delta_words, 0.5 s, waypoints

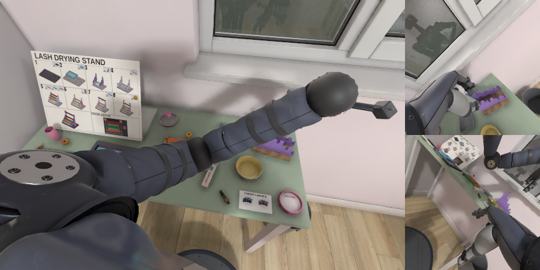R 139 620 -48, -10 94 32, -28 -34 90, 96, tips 15 -13 123, 24 106 124, 6 106 125, -10 40 66, -21 40 59. L 269 389 362, 3 100 9, -32 10 -94, 19, tips 15 -30 124, 24 -64 125, 6 -64 125, -10 -40 66, -22 -39 60. Base. Head 33 51. Camera 611, 0 78 62, 100 0 0

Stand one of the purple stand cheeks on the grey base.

R near 1t500501500i500500500m500499500r500501499l500500500 L right 32 down 64 away 74 tipaway 2 cw 1 tipleft 12 open 1t500500500i500500500m500500500r500500500l500500500 B500500500 E499500
